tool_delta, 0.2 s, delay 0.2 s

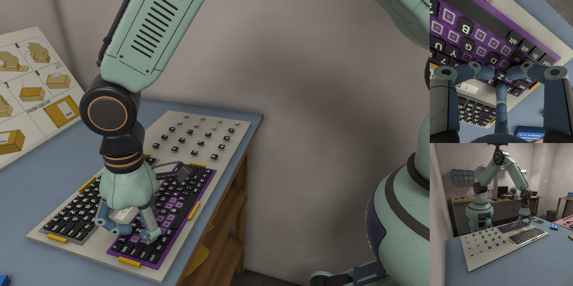R -146 420 390, 0 100 0, -32 0 -95, 23, tips 0 -20 132, 17 9 133, -16 9 133. Base. Camera 435, -1 52 85, 100 2 0

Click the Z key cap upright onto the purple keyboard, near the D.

R500500498500500500503t500500500i501502500m498501500
